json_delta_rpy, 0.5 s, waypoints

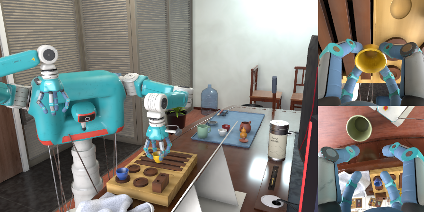R 310 -137 280, -1 0 -100, 24 97 0, 51, tips 0 -32 123, 32 0 123, 0 32 123, -32 0 123. L 517 202 94, -1 1 -100, 100 -9 -1, 40, tips 0 26 122, 26 0 122, 0 -27 122, -26 0 122. Base. Camera 1416 -214 564, -87 41 -26, 44 90 -3

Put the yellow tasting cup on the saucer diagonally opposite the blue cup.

{"right": {"position": {"x": -0.3, "y": 0.0, "z": 0.1}, "grip": 0.41, "thumb": {"thumb_x": 0.0, "thumb_y": 0.2, "thumb_z": 0.6}, "index": {"index_x": 0.3, "index_y": 0.0, "index_z": 0.1}, "middle": {"middle_x": 0.0, "middle_y": 0.3, "middle_z": 0.1}, "ring": {"ring_x": -0.3, "ring_y": 0.0, "ring_z": 0.1}}, "left": {"position": {"x": 19.8, "y": -47.5, "z": -7.0}, "rotation": {"roll": -0.1, "pitch": -0.2, "yaw": 0.0}, "grip": 0.20, "thumb": {"thumb_x": 0.0, "thumb_y": -12.3, "thumb_z": -5.1}, "index": {"index_x": -16.8, "index_y": 0.0, "index_z": -6.8}, "middle": {"middle_x": 0.0, "middle_y": 18.5, "middle_z": -7.7}, "ring": {"ring_x": 17.3, "ring_y": 0.0, "ring_z": -7.1}}, "base": {"forward": -0.1, "left": 0.0, "turn_left": 0.0}}
